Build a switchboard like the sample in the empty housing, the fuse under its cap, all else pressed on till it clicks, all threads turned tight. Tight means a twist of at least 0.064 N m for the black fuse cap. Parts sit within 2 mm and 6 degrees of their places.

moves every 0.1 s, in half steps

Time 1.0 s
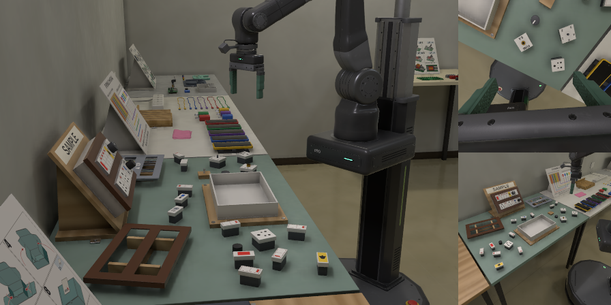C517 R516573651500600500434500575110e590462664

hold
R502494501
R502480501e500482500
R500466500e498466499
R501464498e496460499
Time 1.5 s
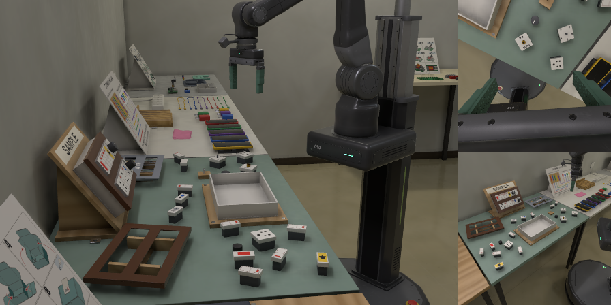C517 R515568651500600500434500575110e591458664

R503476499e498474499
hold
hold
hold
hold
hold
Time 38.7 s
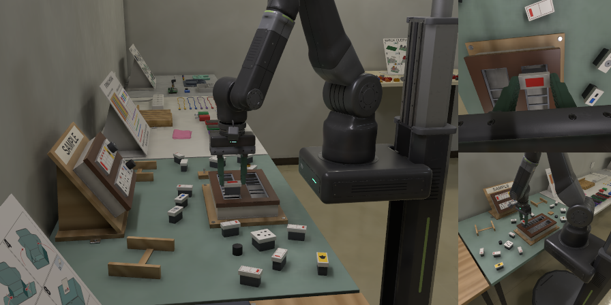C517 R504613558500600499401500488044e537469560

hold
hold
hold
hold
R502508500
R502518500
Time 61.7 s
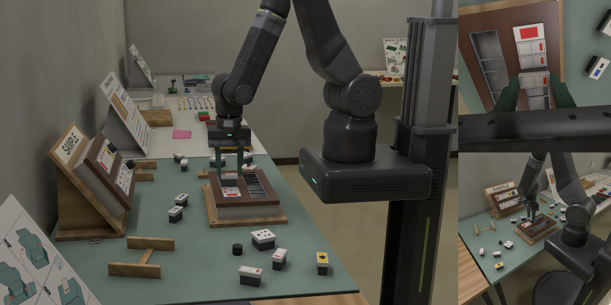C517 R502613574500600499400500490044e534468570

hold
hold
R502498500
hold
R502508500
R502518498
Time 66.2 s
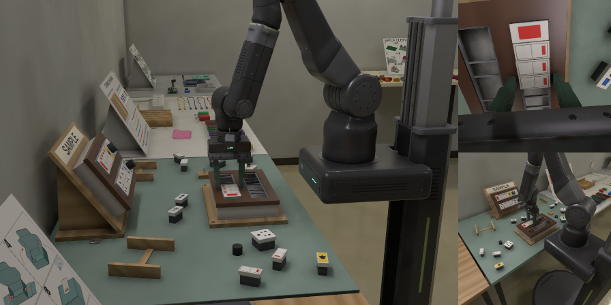C517 R502622574500600500401500489053e525474566

R502480500
R509474479500490500500
R521474440500474500500
R534482405500462500500
R540492388500456500500
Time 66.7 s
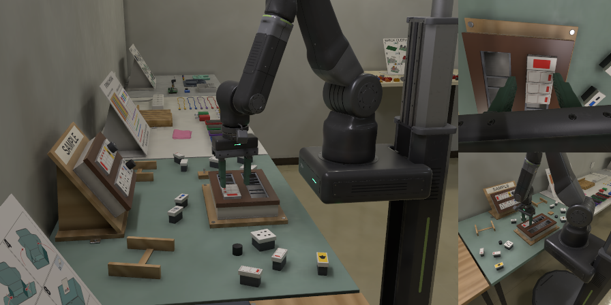C517 R506616560500600501405500469053e534470561

R542498382498452500500
R543500380498452500500
R543500380498452500500
R541500380498450498500
R540500382498450498500
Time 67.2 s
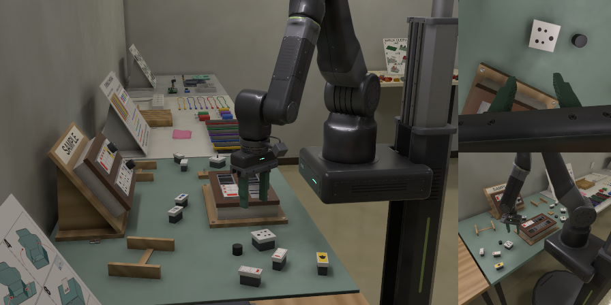C517 R517616528500600501428500430053e547471543

R541500380498452500500
R540506382498454500500
R540518384500458500500
R534528399498468500500
R527536427498482498500
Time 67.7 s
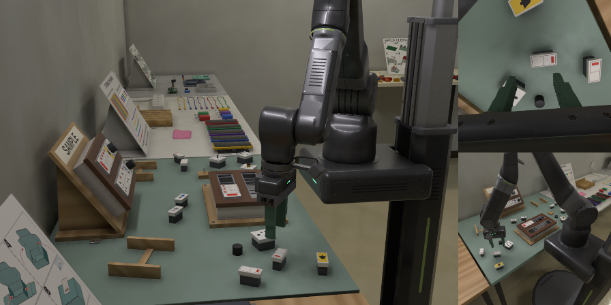C517 R527621499499600500458500409053e557478528

R515530459498492498500
R506516485
hold
hold
hold
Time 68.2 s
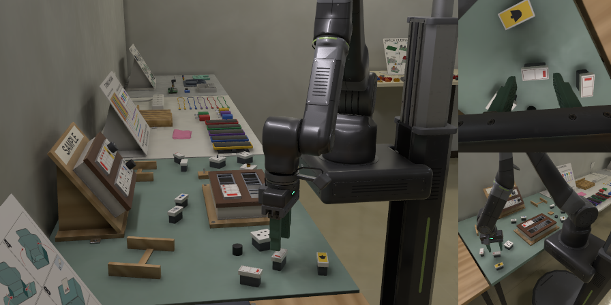C517 R529624495500600500460500409053e557482523

R500512502
R500526502
R500532502
R500528502500502500460
R500516502500502502460
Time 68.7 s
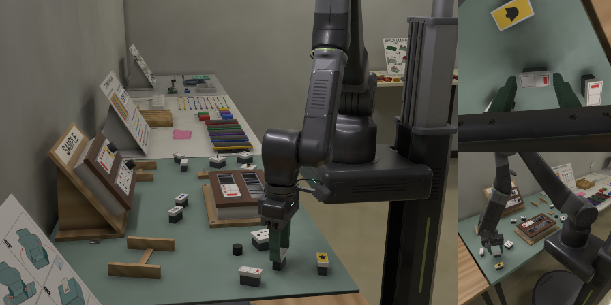C517 R528631495500600500459500409051e555486519

R500504502500500502460
R502498502500498500460
R502494500500500500490
R500476500500500500490
R500452504500500500490
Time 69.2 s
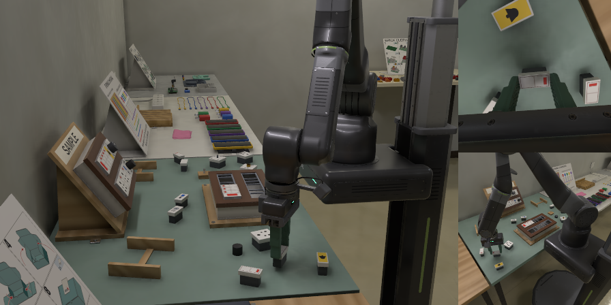C517 R528627495500600500459500409044e556485519

R496424514500504500500
R492410529500510500500
R480432564500522500500
R470468599500536500500
R464490617500542500500
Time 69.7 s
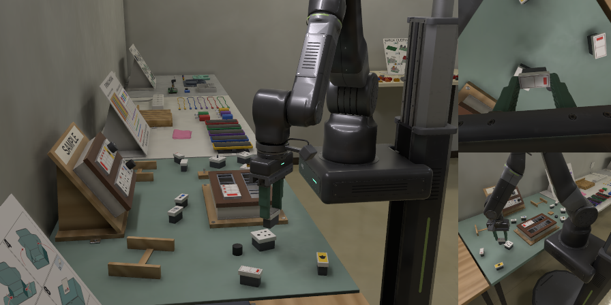C517 R523612511500600500442500419044e557472536

R461496620500542500500
R461500620500542500500
R461500620502542500500
R463500622502542500500
R461500622502544500500
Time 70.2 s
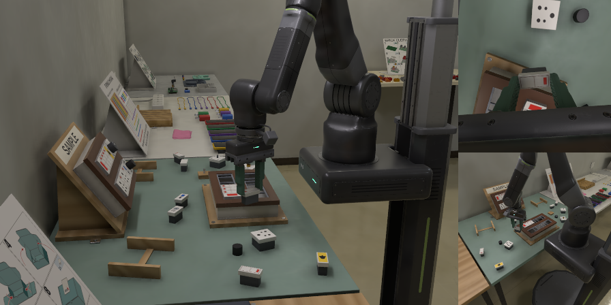C517 R513612542500600499415500447044e547468551

R461500620502544500500
R461500620502542502500
R461500620502542502500
R464502617502540500500
R470506597502530500500
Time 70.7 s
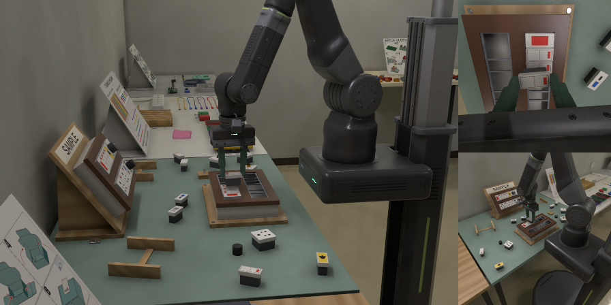C517 R504612571500600499402500480044e537467568

R477510570502518500500
R488508537502508500500
hold
R500498502500500502500
R502498500
